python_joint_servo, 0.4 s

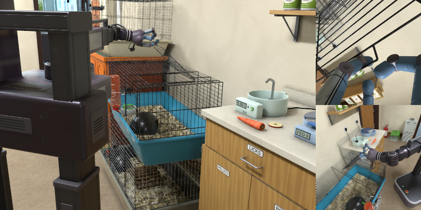R joints -10 89 89 -78 -64 60, 804 -81 1187, 59 -78 -19, 43 11 89, 10, tips 0 1 145, 16 10 108, -16 9 109. Torso joints 755. Camera -918 -660 1367, 91 30 -29, 32 -95 1
arm.servo_j([-0.181, 0.089, 0.089, -1.354, -1.114, 1.051])
arm.gripper.move(0.010)
arm.move_thumb(0.000, 0.001, 0.145)
arm.move_index(0.016, 0.010, 0.108)
arm.move_middle(-0.016, 0.009, 0.109)
torso.move(0.755)

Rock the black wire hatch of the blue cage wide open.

arm.servo_j([-0.145, 0.098, 0.098, -1.460, -1.068, 0.335])
arm.gripper.move(0.011)
arm.move_thumb(0.000, 0.002, 0.144)
arm.move_index(0.016, 0.010, 0.109)
arm.move_middle(-0.017, 0.010, 0.109)
torso.move(0.754)
